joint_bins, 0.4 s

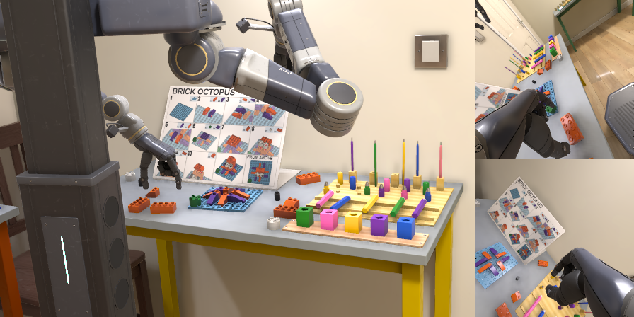R joints 83 70 -55 121 76 -94 16, 398 -319 312, 0 0 -100, 99 17 0, 9, tips 15 30 124, 15 64 126, 6 43 74, -10 40 66, -22 40 59. L joints 38 78 -119 109 75 -31 -11, 333 11 75, 0 0 -100, -8 100 0, 51, tips 15 -1 124, 15 -92 126, 6 -44 74, -10 -40 66, -21 -39 60. Torso joints 602. Base. Camera -1179 -675 600, 92 29 -27, 28 -96 -7

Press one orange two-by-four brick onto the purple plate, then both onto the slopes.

128 128 128 128 128 128 128 22 128 128 128 128 128 128 128 128 128 128 128 128 128 128 128 133 121 124 128 110 129 142 136 128 128 128 128 128 128 128 128 128 128 128 128 128 128 128 128 128 128 128
